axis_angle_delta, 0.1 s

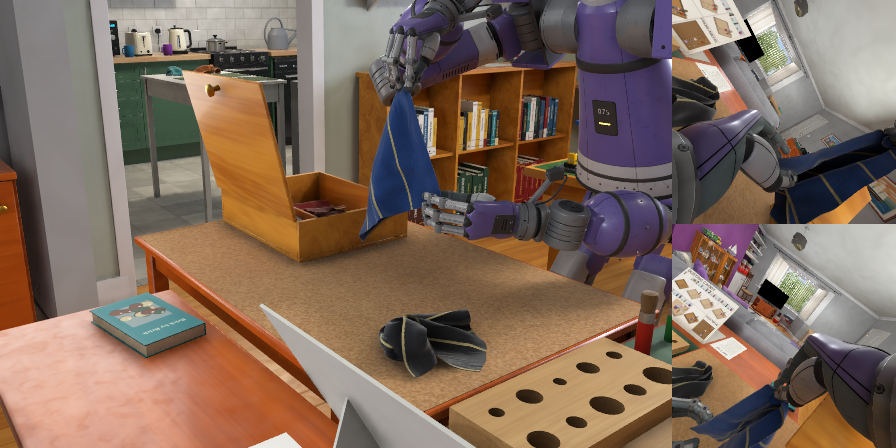R 506 -69 1127, 34 6 -94, 93 16 34, 0, tips 15 38 125, 21 49 125, 3 48 125, -13 47 122. L 493 -3 942, 35 -93 14, -94 -35 0, 26, tips 15 -26 124, 21 -68 125, 4 -67 125, -13 -68 121. Base. Camera 1250 804 1239, -54 -79 -30, -82 57 -1

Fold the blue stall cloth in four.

right position: 0.0 0.0 0.0; rotation: -0.51 0.09 0.86 0.1; gripper: 0.0; thumb: 0.4 2.9 -1.4; index: -0.3 -1.8 -0.9; middle: 0.2 -0.7 -0.5; ring: 0.0 0.1 0.0
left position: 0.0 0.0 0.0; gripper: 2.5; thumb: 0.0 -0.2 0.0; index: 0.0 0.2 0.0; middle: 0.0 0.2 0.0; ring: 0.0 0.2 0.0
base: 0.0 0.0 0.0
